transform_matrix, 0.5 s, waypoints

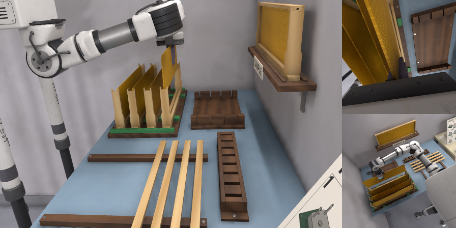R 553 408 215, 0 0 -100, 100 -1 0, 3. Base. Camera 714 -818 458, -14 92 -36, 99 12 -7
matrix: 0.010 1.000 -0.001 0.553 1.000 -0.010 0.000 0.408 0.000 -0.001 -1.000 0.215; gripper: 0.003
base: 0.000 0.000 0.000

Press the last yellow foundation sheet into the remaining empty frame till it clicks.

matrix: 0.011 1.000 -0.001 0.553 1.000 -0.011 -0.003 0.409 -0.003 -0.001 -1.000 0.126; gripper: 0.000
